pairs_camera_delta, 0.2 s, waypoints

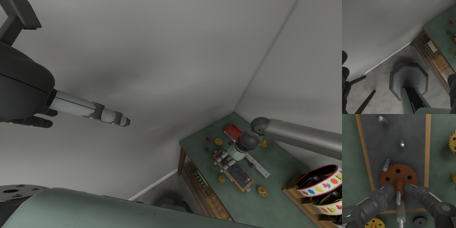R 347 266 675, 0 67 74, -86 37 -34, 9, tips 0 -15 145, 23 102 129, 0 12 147, -23 102 129. L -163 3 211, 6 30 95, 99 11 -10, 126, tips 0 76 145, 23 -74 147, 0 -74 147, -23 -74 147. Base. Camera 752, 0 -67 -74

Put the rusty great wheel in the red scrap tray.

R: position x=+0 y=-3 z=-3 grip=-9 thumb thumb_x=+0 thumb_y=+5 thumb_z=-2 index index_x=+0 index_y=-6 index_z=+5 middle middle_x=+0 middle_y=-9 middle_z=-4 ring ring_x=+0 ring_y=-6 ring_z=+5 | L: rotation rx=-0.1 ry=+0.0 rz=+0.0 | base forward=+0 left=+0 turn_left=+0.0
